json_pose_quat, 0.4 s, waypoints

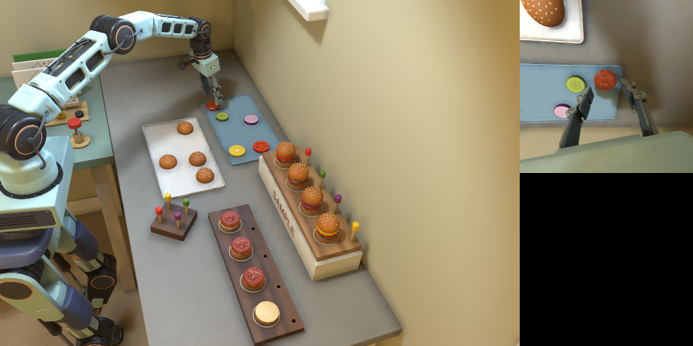R 527 538 63, 15 10 -98, -49 87 1, 62. Base. Camera 426 -918 1044, 15 71 -69, 99 -16 4
{"arm": {"position": [0.527, 0.538, 0.063], "rotation": [0.087, -0.254, 0.963, 0.030], "gripper": 0.062}, "base": [0.000, 0.000, 0.000]}

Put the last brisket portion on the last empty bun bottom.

{"arm": {"position": [0.526, 0.536, 0.046], "rotation": [0.214, -0.406, 0.883, 0.101]}}
